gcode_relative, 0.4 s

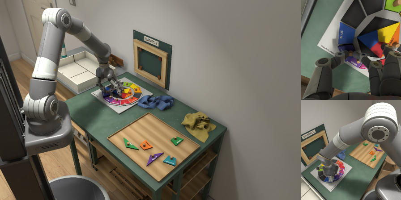R 421 393 56, 2 -2 -100, 88 -47 2, 8, tips 0 -17 175, 30 96 176, 0 14 177, -30 95 176. Camera 187 -997 1009, 29 75 -60, 94 -35 2

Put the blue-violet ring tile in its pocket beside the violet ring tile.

G91 G1 X1.3 Y0.7 Z-4.8 A0.4 B0.5 C-0.5 S0.0
